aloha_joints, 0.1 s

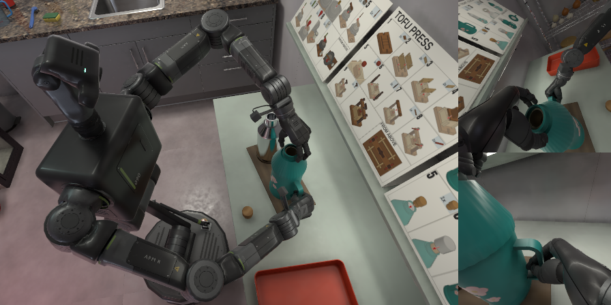R joints 64 11 -89 58 -78 21 -159, 549 120 897, -24 66 -71, 94 35 0, 0, tips 16 52 122, 25 50 125, 6 47 124, -10 42 60, -21 41 54. L joints 114 50 -119 103 95 -41 12, 507 183 1090, 0 0 -100, -77 63 0, 62, tips 15 -8 124, 24 -85 126, 6 -85 125, -10 -40 66, -21 -39 59. Torso joints 385. Base. Camera 445 -368 1849, -15 56 -82, 98 17 -7
[1.988, 0.879, -2.069, 1.793, 1.666, -0.713, 0.204, 0.65, 0.015, -0.008, 0.124, 0.024, -0.085, 0.126, 0.006, -0.085, 0.125, -0.010, -0.040, 0.066, -0.021, -0.039, 0.059, 1.111, 0.185, -1.559, 1.006, -1.364, 0.367, -2.781, 0.00, 0.016, 0.052, 0.122, 0.025, 0.050, 0.125, 0.006, 0.047, 0.124, -0.010, 0.042, 0.060, -0.021, 0.041, 0.054, 0.385, 0.000, 0.000, 0.000]

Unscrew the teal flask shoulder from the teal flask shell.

[1.852, 0.884, -1.905, 1.648, 1.984, -0.836, -0.413, 0.65, 0.015, -0.008, 0.124, 0.024, -0.085, 0.126, 0.006, -0.085, 0.126, -0.010, -0.040, 0.066, -0.021, -0.039, 0.059, 1.112, 0.186, -1.559, 1.007, -1.363, 0.368, -2.781, 0.00, 0.018, 0.065, 0.115, 0.020, 0.037, 0.120, 0.005, 0.040, 0.119, -0.010, 0.042, 0.058, -0.021, 0.041, 0.053, 0.385, 0.000, 0.000, 0.000]
